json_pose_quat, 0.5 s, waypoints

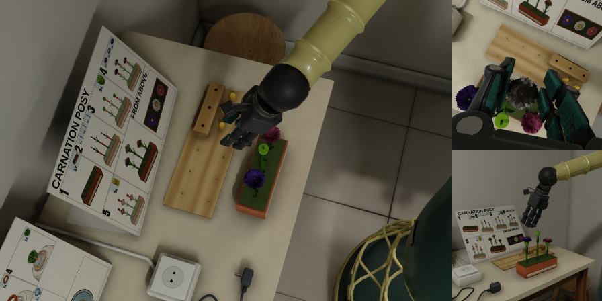R 643 -58 235, 42 9 -90, 20 -98 -1, 44. Base. Camera 451 449 1382, 16 -37 -92, -95 -30 -4
{"arm": {"position": [0.643, -0.058, 0.235], "rotation": [0.026, -0.970, -0.098, -0.221], "gripper": 0.044}, "base": [0.000, 0.000, 0.000]}

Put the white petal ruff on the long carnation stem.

{"arm": {"position": [0.589, -0.053, 0.280], "rotation": [0.002, -0.976, 0.003, -0.220], "gripper": 0.034}}
